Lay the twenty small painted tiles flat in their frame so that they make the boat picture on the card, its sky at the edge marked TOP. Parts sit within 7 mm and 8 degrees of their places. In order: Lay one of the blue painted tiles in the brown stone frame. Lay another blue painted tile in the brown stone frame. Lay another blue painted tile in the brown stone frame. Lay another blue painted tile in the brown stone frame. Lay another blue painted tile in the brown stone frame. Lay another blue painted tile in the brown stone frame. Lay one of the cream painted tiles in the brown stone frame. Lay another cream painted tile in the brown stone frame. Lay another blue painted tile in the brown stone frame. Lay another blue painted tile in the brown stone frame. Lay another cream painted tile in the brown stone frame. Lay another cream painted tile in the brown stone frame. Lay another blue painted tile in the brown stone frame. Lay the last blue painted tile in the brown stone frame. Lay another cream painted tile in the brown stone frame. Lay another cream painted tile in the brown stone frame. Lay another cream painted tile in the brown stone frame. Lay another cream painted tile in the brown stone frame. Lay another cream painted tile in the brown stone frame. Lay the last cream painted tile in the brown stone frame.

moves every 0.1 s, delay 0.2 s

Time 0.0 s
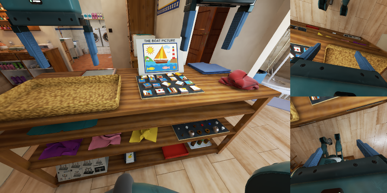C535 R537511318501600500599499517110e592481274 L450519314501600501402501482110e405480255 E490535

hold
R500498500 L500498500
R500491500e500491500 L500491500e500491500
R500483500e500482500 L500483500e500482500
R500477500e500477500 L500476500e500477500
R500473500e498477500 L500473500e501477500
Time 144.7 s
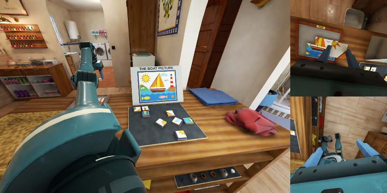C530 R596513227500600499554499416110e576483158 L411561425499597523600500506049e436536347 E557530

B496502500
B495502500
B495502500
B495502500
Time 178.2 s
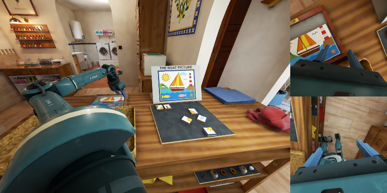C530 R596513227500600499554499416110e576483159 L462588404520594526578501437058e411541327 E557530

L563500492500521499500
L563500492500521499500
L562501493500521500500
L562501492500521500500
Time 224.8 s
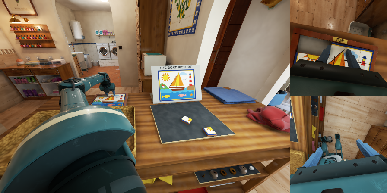C530 R596513227500600499554499416110e576483159 L423603438497590544600500506049e424544340 E557530

hold
hold
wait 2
L500499500500499500510
L500499500500500500509
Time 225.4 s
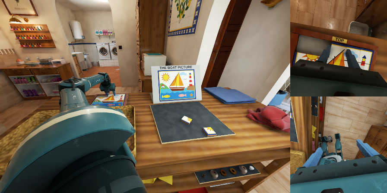C530 R596513227500600499554499416110e576483159 L423603438497590544600500506049e424544340 E557530

hold
hold
L500498500
L500492499
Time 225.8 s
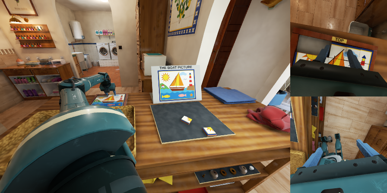C530 R596513227500600499554499416110e576483159 L423603438497590544600500506058e424544340 E557530

L507485496500504500500
L517479492500512500500e490502491
L528480487501522500500e487503488
L538486482501530500500e486504487
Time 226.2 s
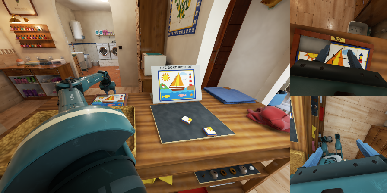C530 R596513227500600499554499416110e576483159 L426597437501590544600500498058e421543338 E557530

L545493478500534500500e489503489
L547498476500535501500e493503494
L547500476500535500500e497503498
L547501476499536500500e501503500
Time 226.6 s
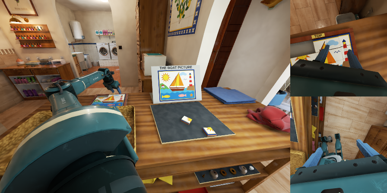C530 R596513227500600499554499416110e576483159 L444594428520589540589501454058e416545333 E557530

L546501476499536500500
L546500475500536500500
L545500474500535500500
L545500474500535500500
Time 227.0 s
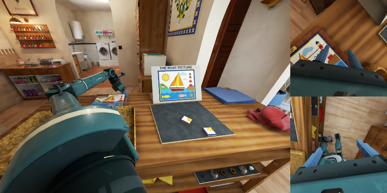C530 R596514227500600499554499416110e576483159 L463594418537590525554501416058e417546334 E557530

L545500474499536500500
L544500474499536500500
L543500475500535500500
L543501474500535500500
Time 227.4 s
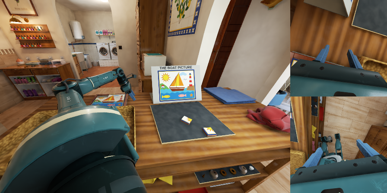C530 R596514227500600499554499416110e576483159 L482594407544590503505501400058e423545339 E557530

L542501474500535500500
L542500474500536500500
L541499475500535500500
L541500475499535501500
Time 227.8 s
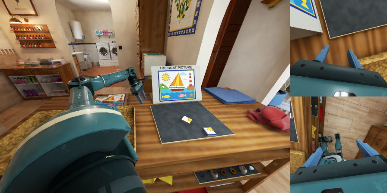C530 R596514227500600499554499416110e576483159 L500594396539590482455502411058e434543346 E557530

L541500475499535501500
L540500475500535500500e543494514
L539500476500535500500e544493511
L539500477500535500500
